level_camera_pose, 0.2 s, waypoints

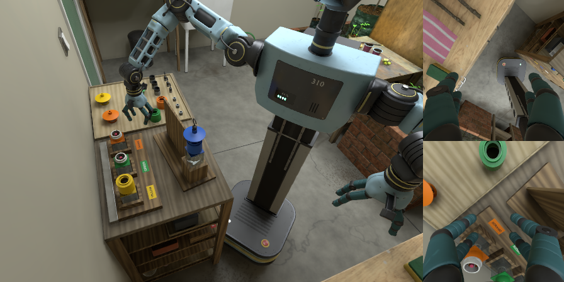R -273 759 818, -1 100 -1, 96 0 -28, 55, tips 18 -36 131, 19 36 131, -19 36 131, -19 -36 131. L 412 555 294, 0 100 0, -84 0 54, 112, tips 19 66 131, 19 -66 131, -19 -66 131, -19 66 131. Base. Camera 1708, 4 74 68, 100 -5 0
R432690455499600499596500472055t500500500i500500500m500500500r500500500 L603639324500600500416500554112t500500500i500500500m500500500r500500500 B500500500

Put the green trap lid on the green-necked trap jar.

R438697481500600500599500484054m500499500
